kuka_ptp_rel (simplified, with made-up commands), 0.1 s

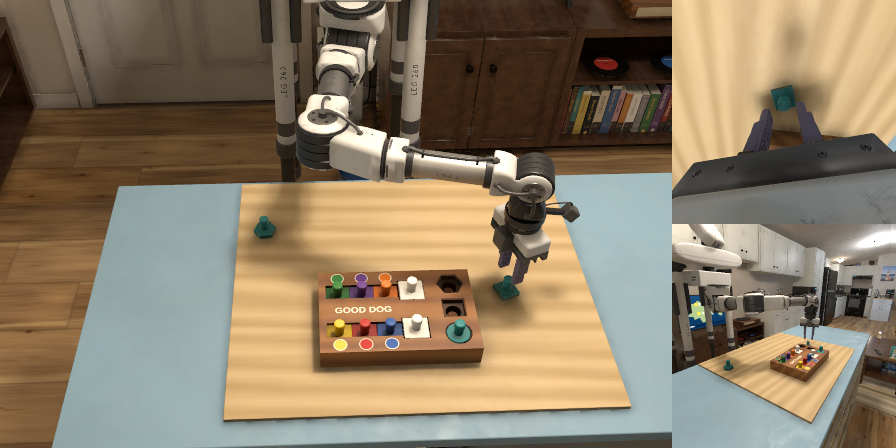R joints 16 95 -90 93 95 -90 -35, 713 274 76, 0 0 -100, 93 36 0, 34. Torso joints 602. Base. Camera 1606 -74 1093, -71 2 -71, 3 100 0

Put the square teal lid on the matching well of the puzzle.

PTP_REL {A1 0.00, A2 -0.69, A3 -0.52, A4 0.10, A5 -0.71, A6 0.49, A7 0.06}
